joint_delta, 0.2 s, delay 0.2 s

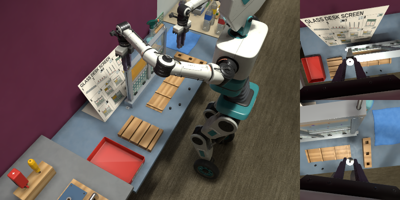R joints 104 32 -97 105 -77 87 -93, 422 -108 975, -1 0 -100, -26 -96 0, 29. L joints 113 38 -105 63 107 -97 23, 568 317 1060, 0 0 -100, 0 -100 0, 29. Torso joints 354. Base. Camera -97 1227 2108, 32 -56 -77, -87 -49 -1

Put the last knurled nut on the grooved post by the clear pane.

R546457543302542599296471 L497500499500501501499472 B500500500
